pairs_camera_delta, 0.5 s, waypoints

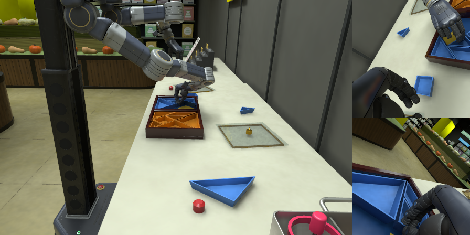R 15 -82 1328, -20 79 58, -64 -55 54, 0, tips 14 40 123, 23 52 125, 7 52 125, -10 43 56, -22 42 51. L -12 -319 1513, -7 91 41, -79 -30 54, 14, tips 15 -32 124, 23 -61 125, 7 -62 126, -10 -40 66, -22 -39 59. Base. Camera 445, 1 -93 -36

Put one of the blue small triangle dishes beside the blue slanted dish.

R: position x=+0 y=+0 z=+0 grip=+10 thumb thumb_x=+0 thumb_y=-8 thumb_z=+0 index index_x=+0 index_y=+9 index_z=+0 middle middle_x=+0 middle_y=+9 middle_z=+1 ring ring_x=+0 ring_y=-1 ring_z=+1 little little_x=+0 little_y=-1 little_z=+1 | L: position x=+54 y=+64 z=-25 rotation rx=-4.2 ry=+20.9 rz=+4.5 grip=+3 thumb thumb_x=+0 thumb_y=+2 thumb_z=+1 index index_x=+0 index_y=-2 index_z=+0 middle middle_x=+0 middle_y=-1 middle_z=+0 ring ring_x=+0 ring_y=+0 ring_z=+0 little little_x=+0 little_y=+0 little_z=+0 | base forward=+0 left=+0 turn_left=+0.0
